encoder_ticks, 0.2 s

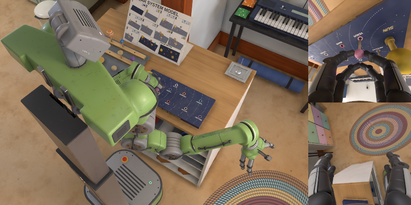R joints 52 -10 53 85 132 131 -93, 378 -574 1075, 26 -33 -91, -96 6 -29, 126, tips 18 -74 147, 18 74 147, -18 74 147, -18 -74 147. L joints -27 -19 17 117 144 105 65, 431 36 951, 45 -16 -88, 31 95 -1, 17, tips 18 15 146, 18 -18 146, -18 -3 146, -18 7 146. Torso joints 819. Base. Camera -215 -575 2260, 36 37 -85, 67 -74 -3
2635,1936,2655,3018,3552,3538,987,126,18,-74,147,18,74,147,-18,74,147,-18,-74,147,1743,1827,2245,3377,3684,3238,2789,17,18,15,146,18,-18,146,-18,-3,146,-18,7,146,819,0,0,2048

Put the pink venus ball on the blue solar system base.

2635,1936,2655,3018,3552,3538,987,126,18,-74,147,18,74,147,-18,74,147,-18,-74,147,1745,1830,2243,3374,3688,3234,2789,3,18,-6,135,18,13,131,-18,27,126,-18,-23,127,819,0,0,2048
